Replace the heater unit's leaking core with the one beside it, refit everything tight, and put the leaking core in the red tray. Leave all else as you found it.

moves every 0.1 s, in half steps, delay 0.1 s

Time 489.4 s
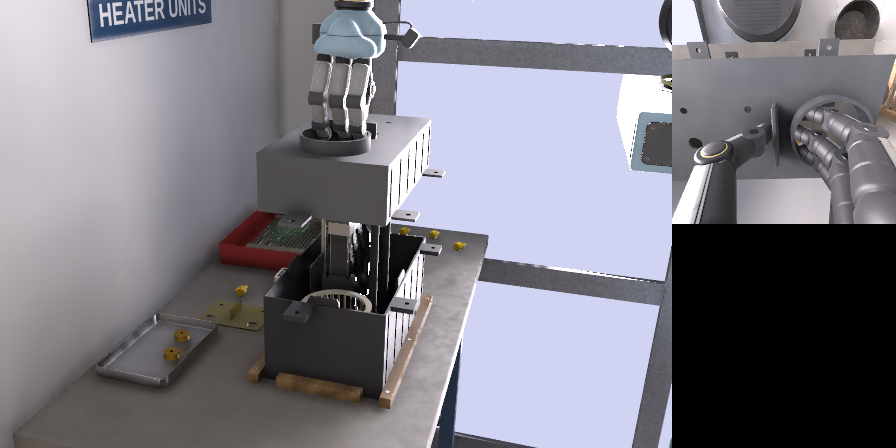C520 R511561530500600499462499407022t500476675i530535677m500521677r470533677e588406529

R502572499
R501566502
R500556500e457528494
R502540499e467522494
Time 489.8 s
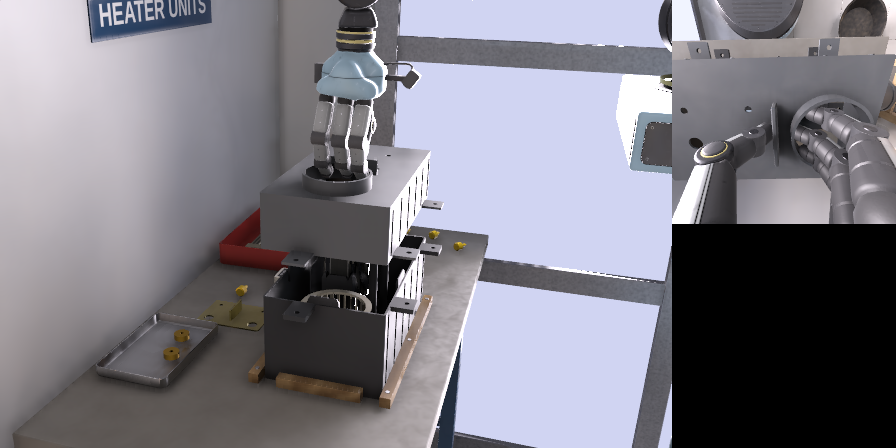C520 R511576530500600499463499407022t500476675i530535677m500521677r470533677e578412529

R502530499e476518494
R501524502e481514497
R501520502e484512498
R500510500e490508497
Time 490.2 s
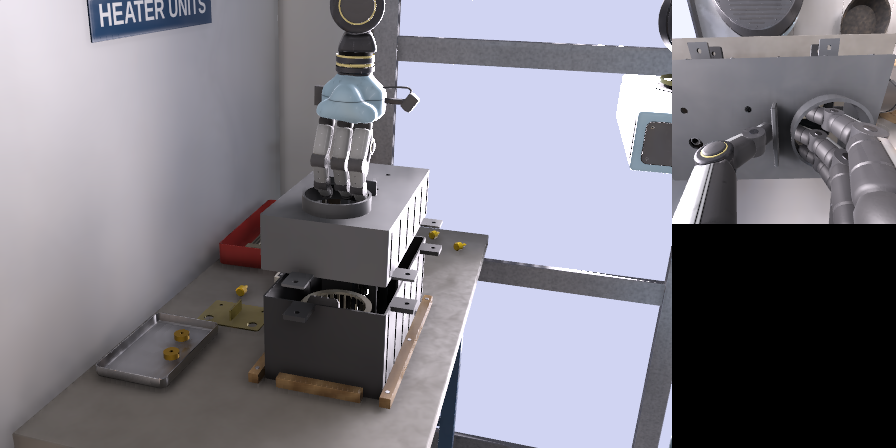C520 R511583530500600499463499407022t500476675i530535677m500521677r470533677e572416529

Re499502496
hold
R502496499
hold
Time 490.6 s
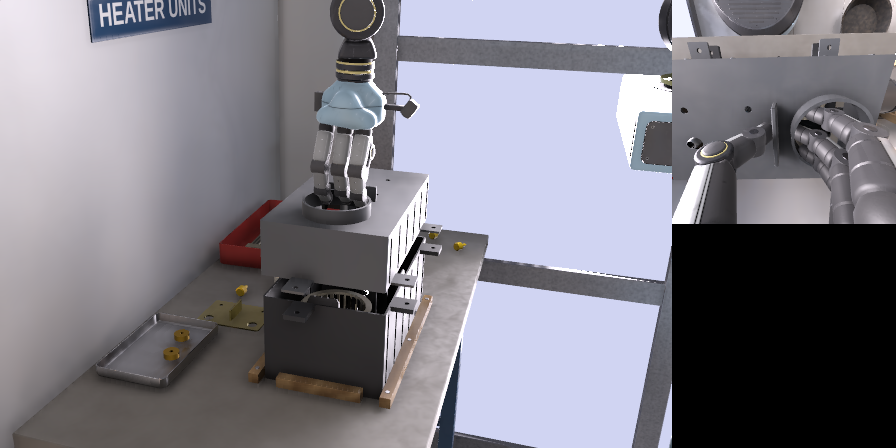C520 R511585530500600499463499407022t500476675i530535677m500521677r470533677e571417529

R500500500
R500508500
R500516500
R500522500
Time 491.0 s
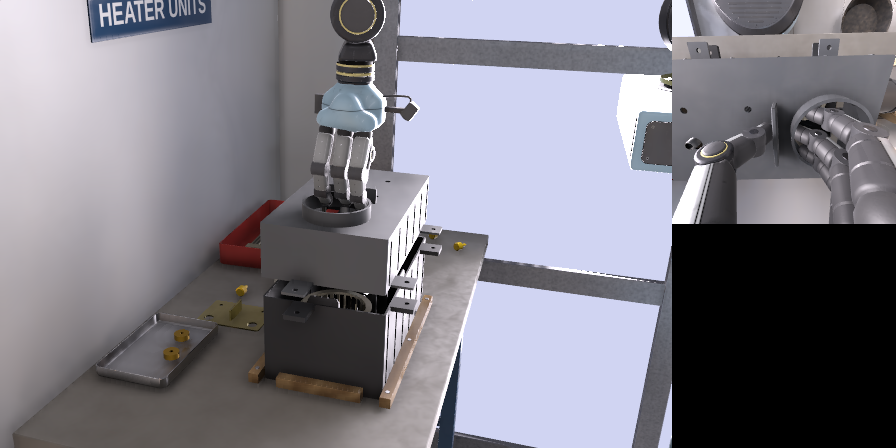C520 R511587530500600499463499407022t500476675i530535677m500521677r470533677e570417529

R500524500
R500524500
R501522502
R502526499
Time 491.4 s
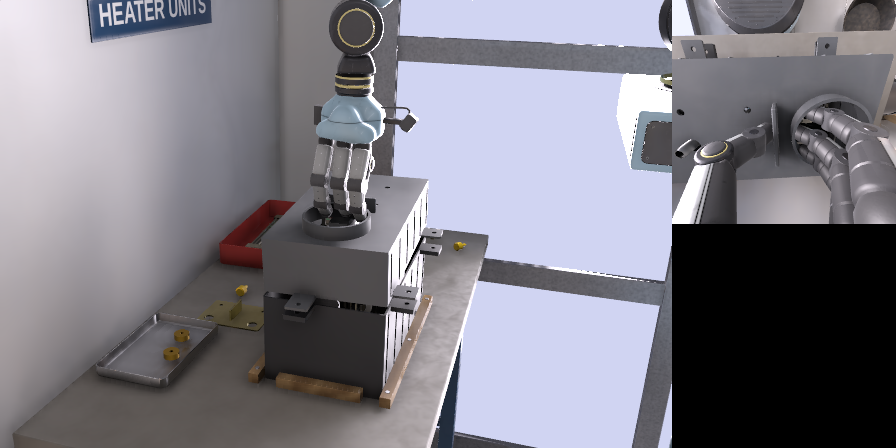C520 R511591530500600500463500407022t500477675i530535677m500521677r470533678e567420529

R502516499
hold
hold
hold
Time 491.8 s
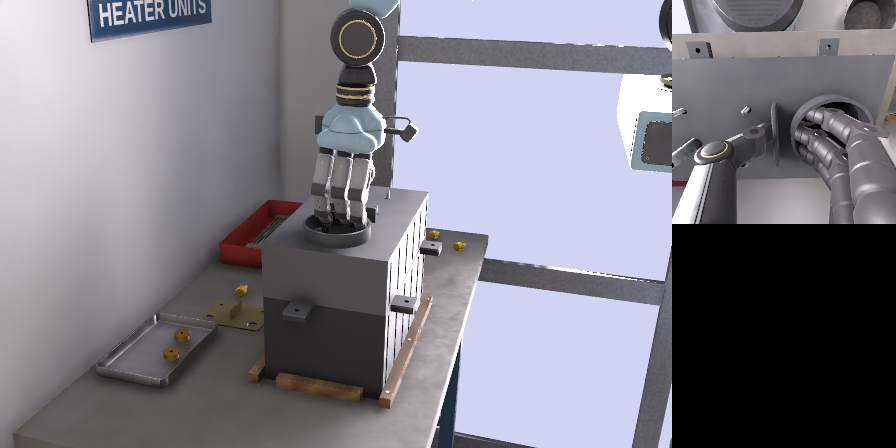C520 R512594530500600499463499407022t500476675i530535677m500521677r470533677e564422529

R499498498
R500500500500500500500t500524490i500487497m500486495r500486496
Rt500508497i500496499m500495498r500495499
R500498500t500499500i500501500m500501500r500501500
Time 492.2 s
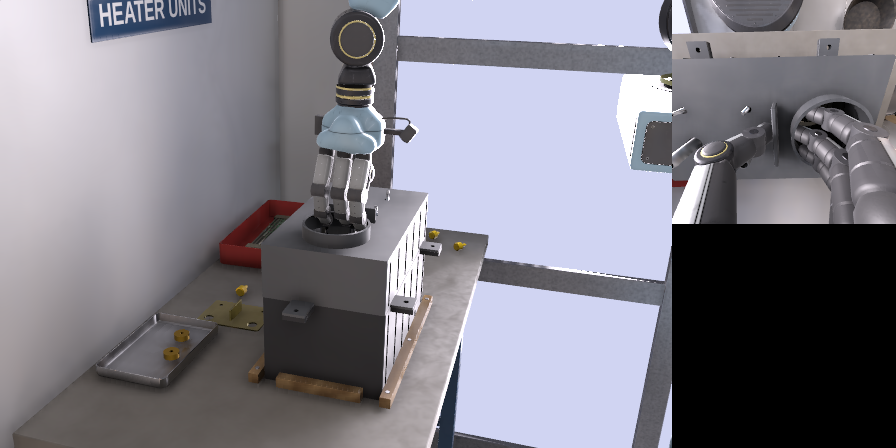C520 R511595530500600499463499407022t500476675i530535677m500521677r470533677e564422530

hold
Ri500501500m500501500r500501500
Rt500500499i500501500m500501500r500501500
Rt500498500i500503500m500503500r500503500
R502498499t500491500i500508500m500509500r500508500
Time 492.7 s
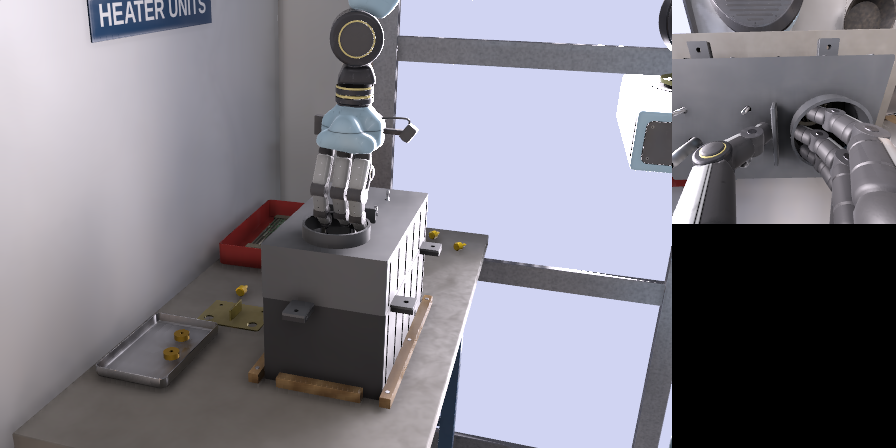C520 R511595530500600499463499407027t500473676i530537678m500523678r470535677e564422529

R502496499t500484500i500513500m500514500r500511500
R500488500t500484500i500512500m500515500r500511500
R500478500t500490500i500506500r500506500
R500462500i500500501r500502500
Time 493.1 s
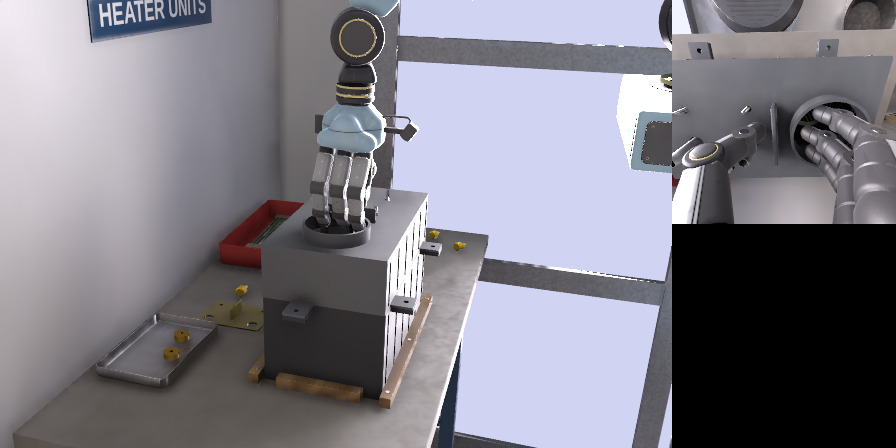C520 R512594530500600499463499407052t500461676i530548678m500536678r470545677e565422529

R500452500r500499500e535472495
R500456500i500497500r500498500e532476494
R500468500i500497500r500497501e523484497
R500484500i500497499r500497500e511492500
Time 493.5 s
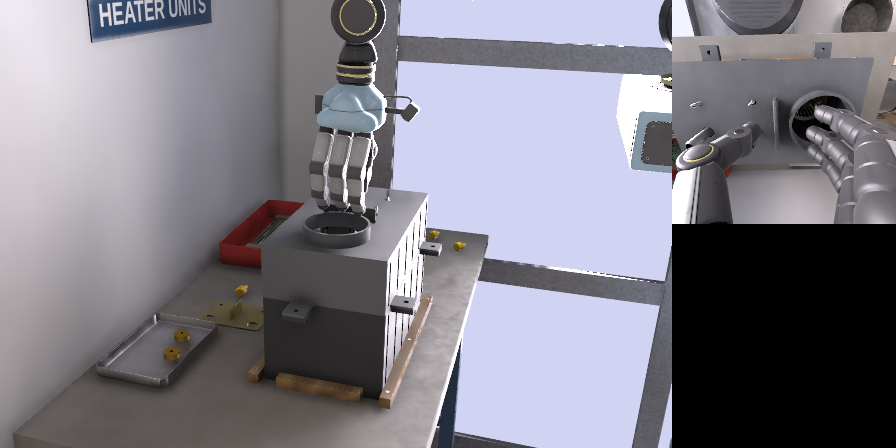C520 R511585530499600499463499407061t500457676i530548678m500541678r470547677e571417529

Ri500497500r500497500e504498500
Ri500497500r500497500
Ri500497500
Ri500497500
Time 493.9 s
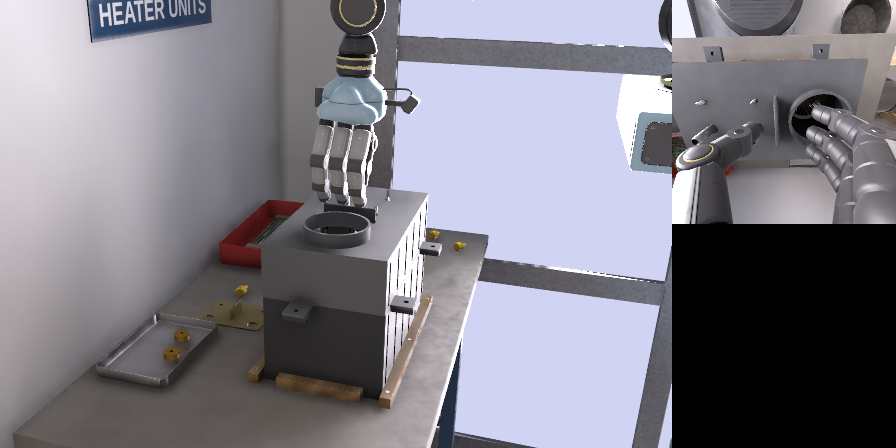C520 R511583530500600499463499407061t500457676i530545678m500541678r470543678e572416529

R501500502t500497501i500502501m500503501r500504501
Rt500485504i500518502m500515503r500521503
Rt500468505i500555496m500532504r500547500
Rt500457500i500571482m500541500r500565486
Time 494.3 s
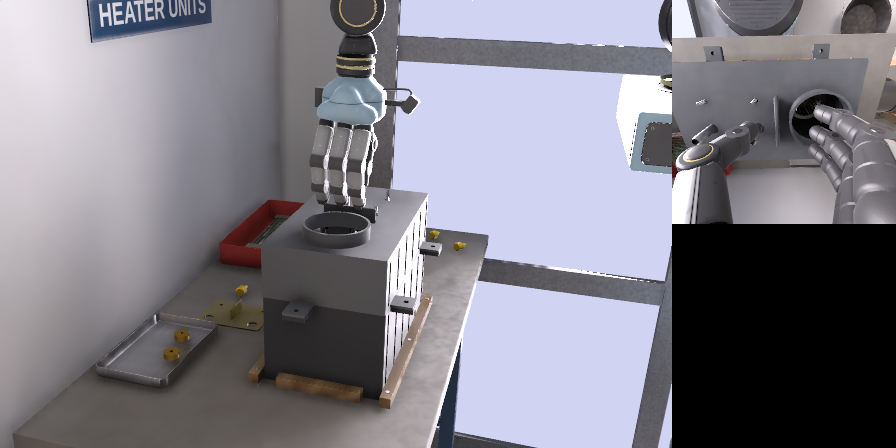C520 R511583530500600499463499407079t500449678i530554680m500550680r470555681e572416529

Rt500468498i500552482m500534497r500558477
Ri500527485m500519496r500529485
Rt500490497i500514490r500515489
Rr500508493
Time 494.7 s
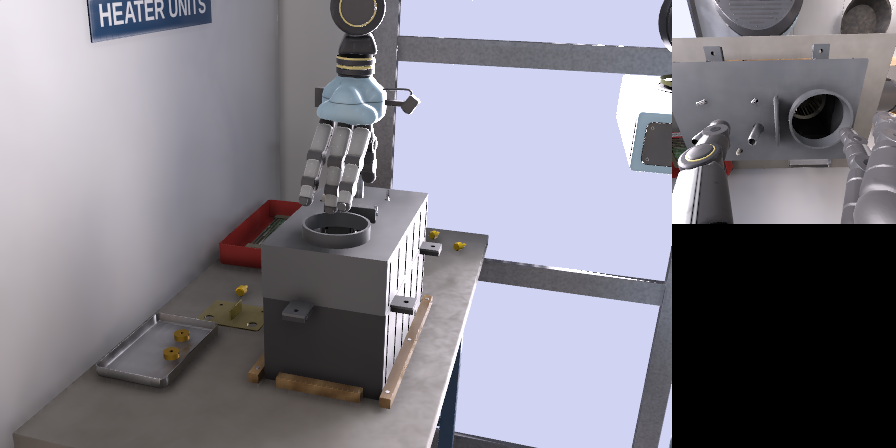C520 R511583530500600499463499407152t500412678i530618662m500589679r470617663e572416529

hold
R499496503500502500500t500502499m500497500
R495492504500504500500t500507499m500493500
R490488508500506500500t500509499m500491500
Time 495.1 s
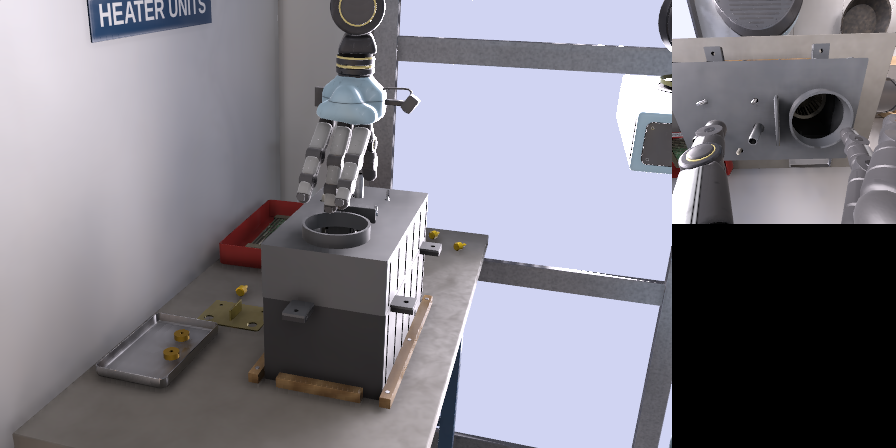C520 R511583530500600499462499408152t500410677i530624657m500588678r470624657e572416529

R488488513500510500500t500510499m500490499
R482490520500516500500t500509499m500490499
R471496531498524501500t500508500m500490500
R463502538498530501500t500507500m500490500
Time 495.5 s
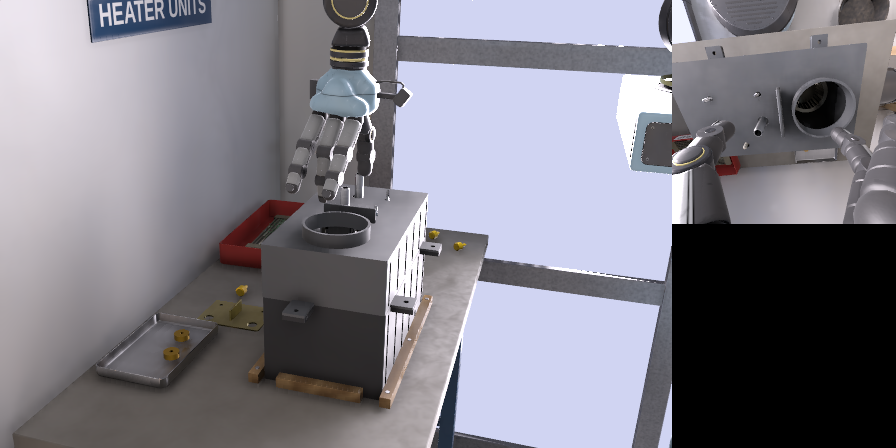C520 R508581533500600499454499411130t500422676i530624657m500575678r470625656e573415529

R459508544500534500500t500506500m500489500
R457508543501534502500t500507500m500489500
R457512543501534502500t500507500m500489500
R458514545501536502500t500508499m500489500
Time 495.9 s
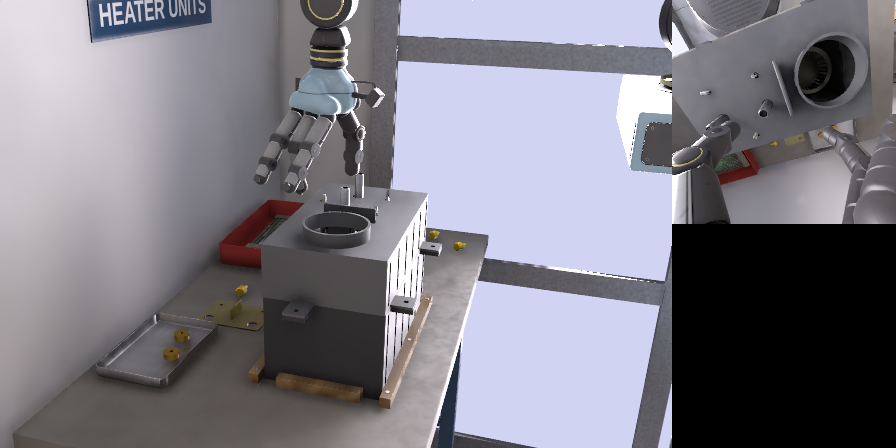C520 R500582541499600499435499424109t500429676i530624657m500562678r470625656e568419531

R458516547501536504500t500508500m500488500
R458516545504536505500t500509500m500488498e470526490
R458516545507534506500t500509500m500488493e470526484
R455516544507534506500t500509500m500489488e470528478
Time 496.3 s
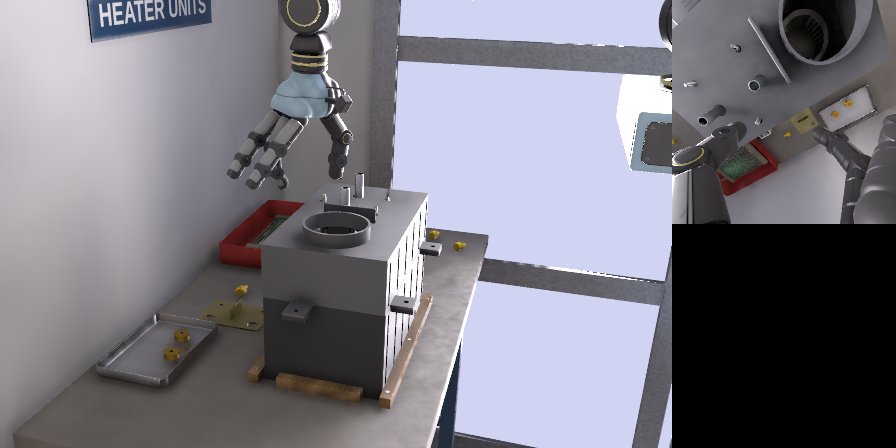C520 R491586551497600501418498443086t500438676i530624657m500547677r470625656e562424532

R457516543509534507500t500509500m500490485e470530473
R458516545512536508500t500509500m500491489
R457514543516534507500t500510495m500491494
R457514543517534506500t500511490m500497498
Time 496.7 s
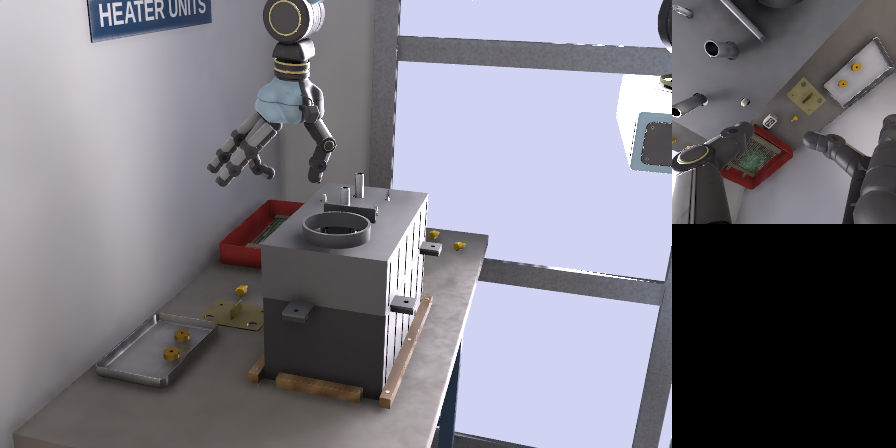C520 R482589560494599508406498466061t500448676i530624657m500533661r470625656e556431527

R457516543519534505500t500511486m500496500
R457518543522536506500t500510486m500496500
R456518541524534506500t500510490
R459522538523532504500t500508495m500498500
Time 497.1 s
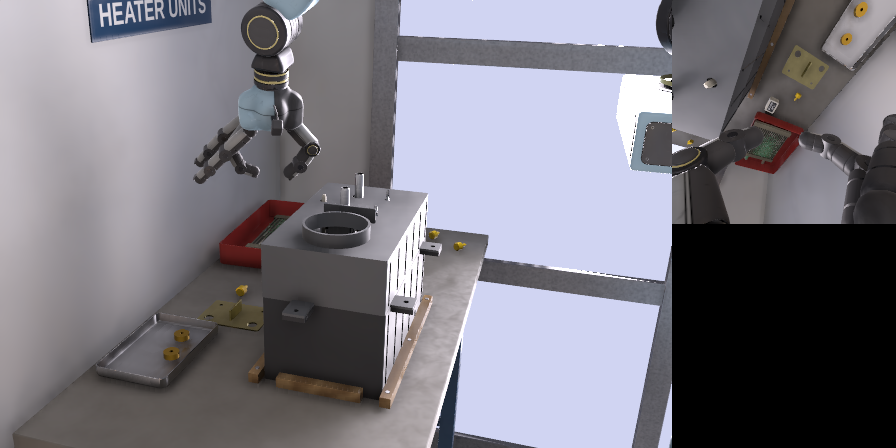C520 R473592570495597522401498490041t500463660i530624657m500528660r470625656e548440516

R464532534522528502500t500504501
R469542531520524501500t500499504i500498502m500491497r500497503
R471548529519522499500t500494502i500500499m500499500r500500501
R474552526517520500500t500499499m500502501
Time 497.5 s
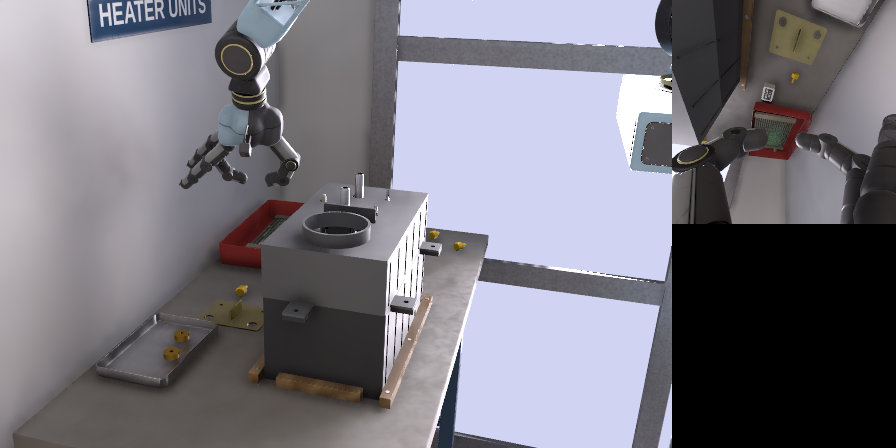C520 R467599577501593536400498509032t500467660i530624658m500523659r470624658e540456505

R480556519514516499500t500504498i500501499r500501499
R485560517511512500500t500502498
R486560514509510501500t500502499m500501500
R488562513508510499500t500503499m500498499e478578487
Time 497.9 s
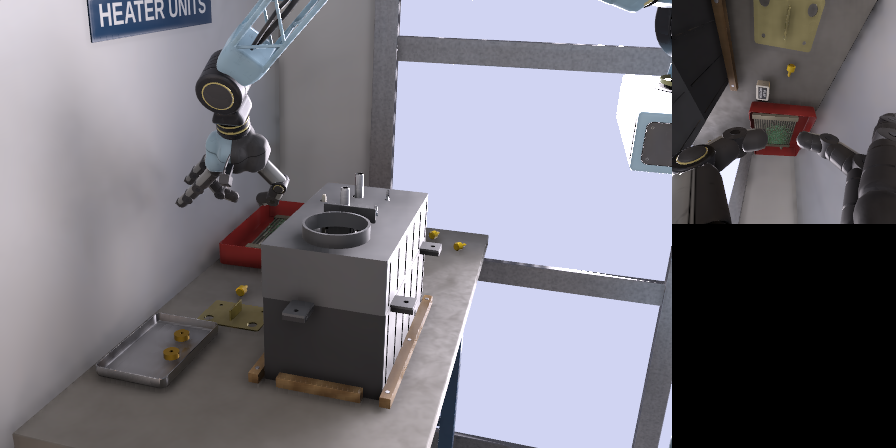C520 R463611581507590544402497520035t500468658i530622660m500526660r470624657e533474500

R491562510506508500500t500503500i500503497m500500499e480576488
R492564507504506500500e483572494
R494562507504504500500i500503497m500501500e486562501
R494564507504504500500
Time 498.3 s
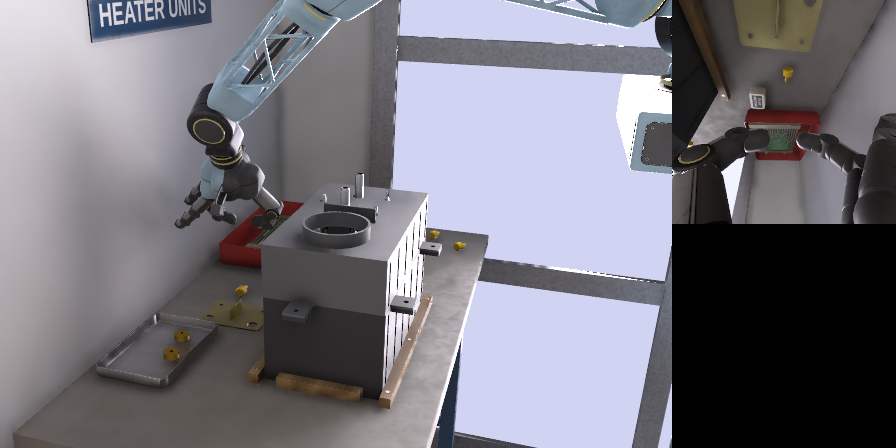C520 R461623584510588547403497526032t500471658i530622659m500526660r470625657e529489498

R495564504
R497564503502502499500
R497560503
R500560504500502500500
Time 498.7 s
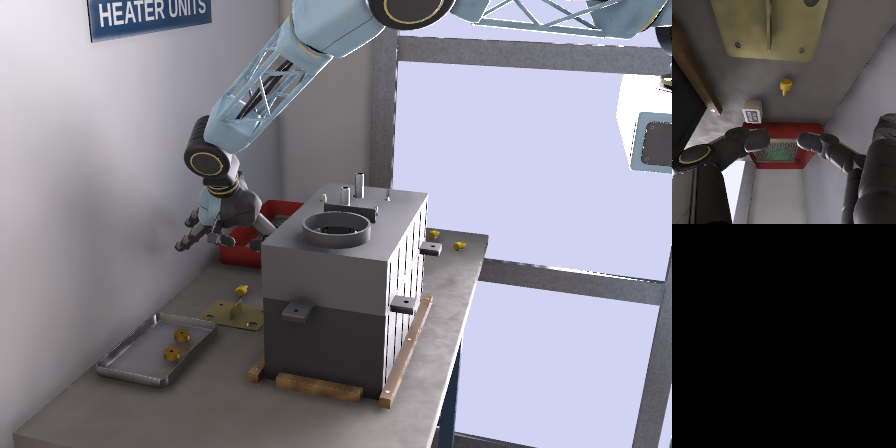C520 R460636584512587548404498528032t500471658i530622659m500526660r470625657e526501500

R499558503
R500550500501500502500
R500538500
R500528500
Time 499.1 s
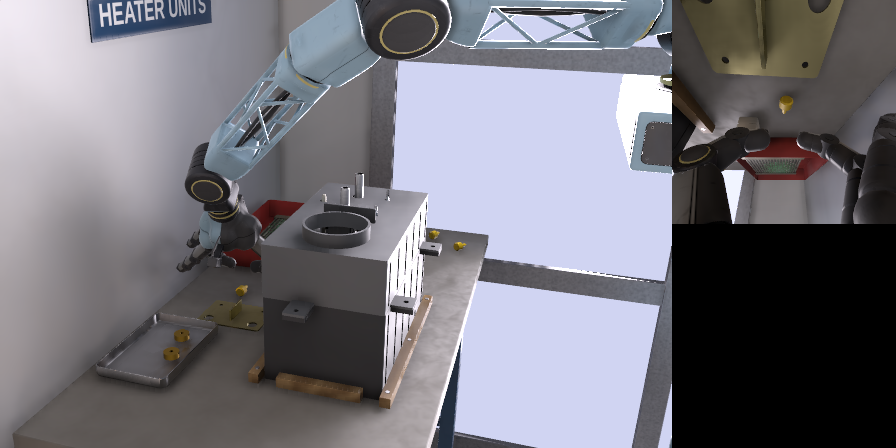C520 R460647585512587549404497529032t500471658i530622659m500526660r470625657e525511502

R500522500
R500516500
R500508500
hold
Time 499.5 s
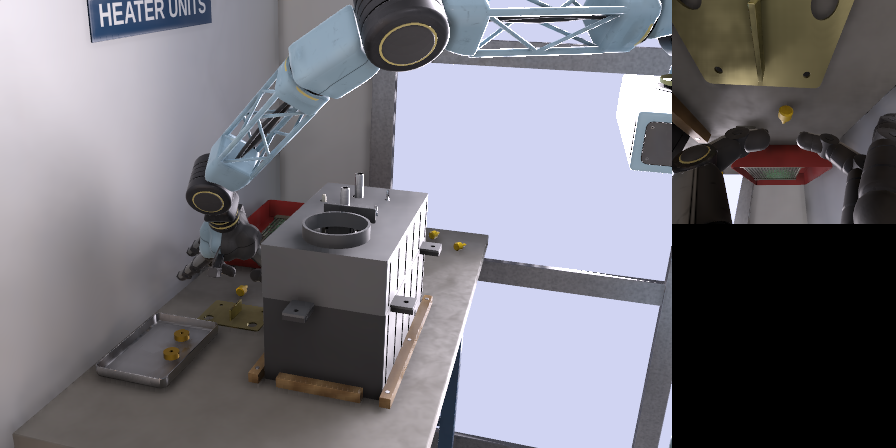C520 R459651585512587549404497529032t500471658i530622659m500526660r470625657e524515502

hold
R497506499500504500500
R497516497500508500500
R497530497500510500500
R495536498500510500500
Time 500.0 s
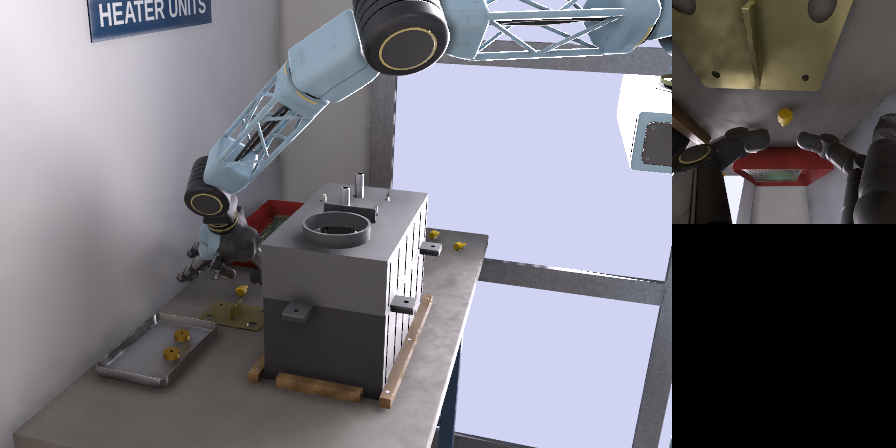C520 R459653585513587548405497531032t500471658i530622659m500526660r470625657e524517503

R497534499500508500500
R497524499
R500512500i500502498
R500508500i500502498
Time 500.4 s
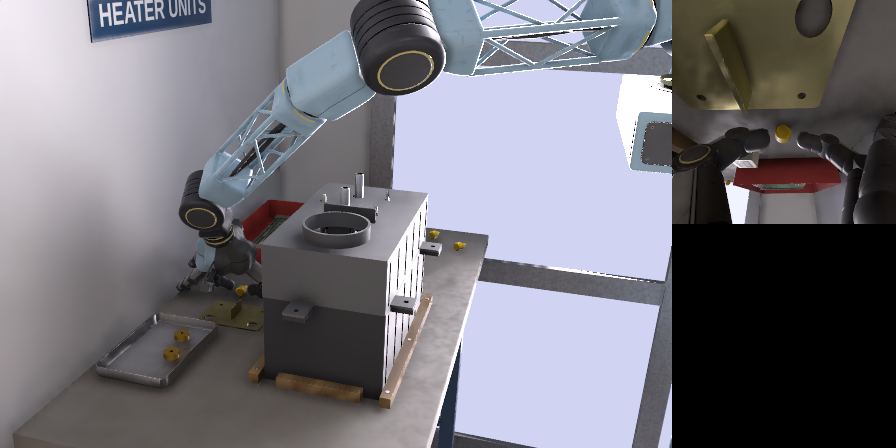C520 R458659584515587548407496536032t500471658i530623658m500526660r470625657e524524505

Ri500502498
hold
Ri500503497
R500504500t500504500i500502498m500497500
Rt500505500i500501499m500496500
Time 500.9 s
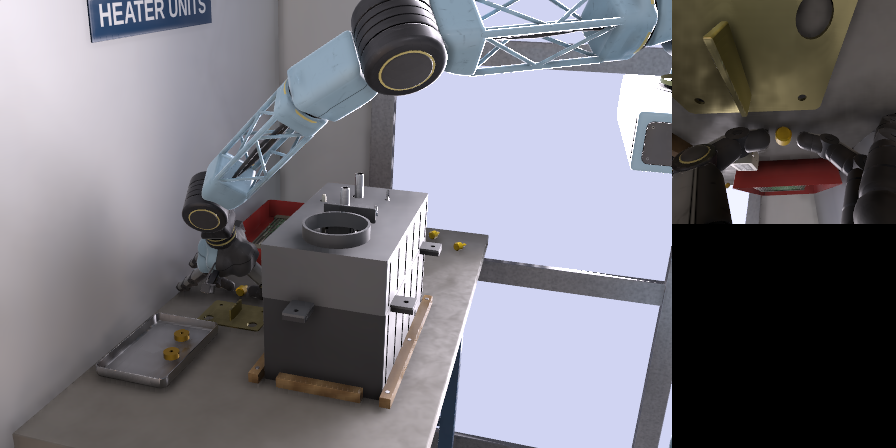C520 R459659584514587548407495536032t500471658i530624658m500526660r470625657e524524505

Rm500496500
Rt500504500m500496500
Rm500496500
Rt500503500m500496501
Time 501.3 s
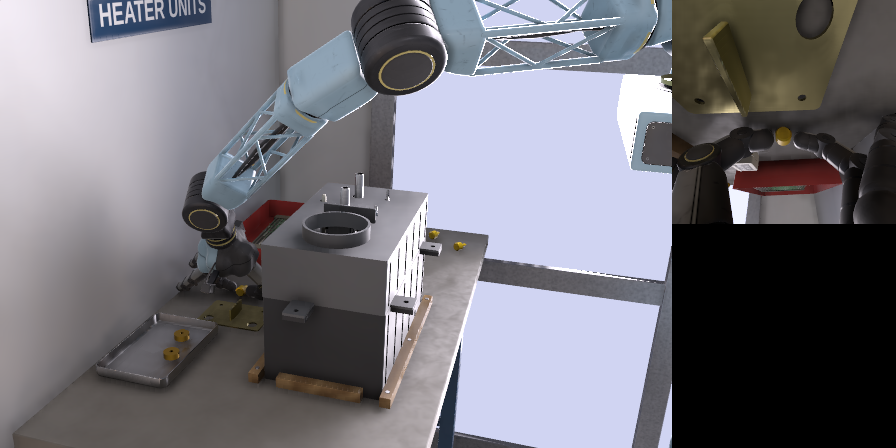C520 R459659584514587548407494536022t500476658i530623658m500521660r470625657e524524505

Rt500503500m500496501
Rt500504500m500495500
Rt500504500m500499500
Rt500500499m500498499r500499501
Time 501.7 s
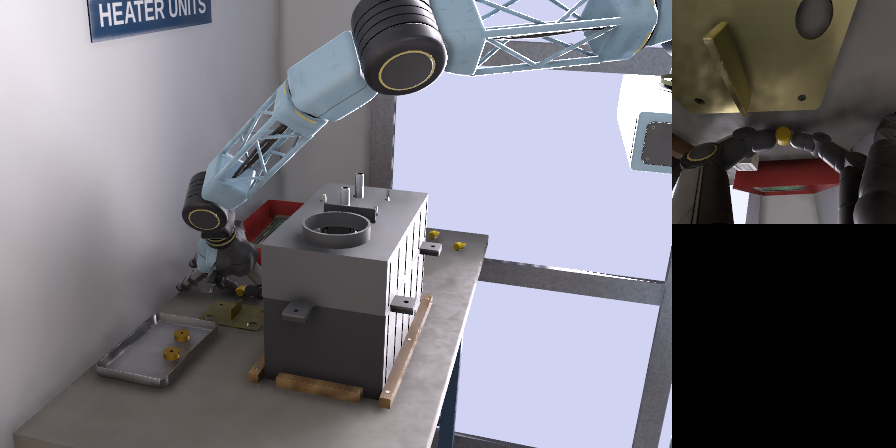C520 R458659584514587548407495536016t500479659i530623658m500518661r470625657e524524505

Rt500502498i500498501m500494497r500495504
Rt500504497i500494505m500490495r500493506
R500502500i500490508r500492506
R502498499t500506497i500489508m500490495r500492506
